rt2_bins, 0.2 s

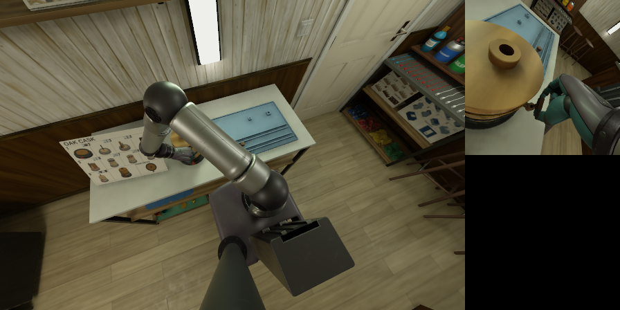R 416 237 138, 0 0 -100, -11 -99 0, 17, tips 15 24 124, 15 67 126, 6 45 63, -10 43 56, -22 42 51. Base. Camera 0 135 918, 41 -15 -90, -35 -94 0

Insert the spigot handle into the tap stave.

0 127 127 123 127 132 124 252 128 128 128 128 128 128 128 128 128 128 128 128 128 128 128 128 128 128
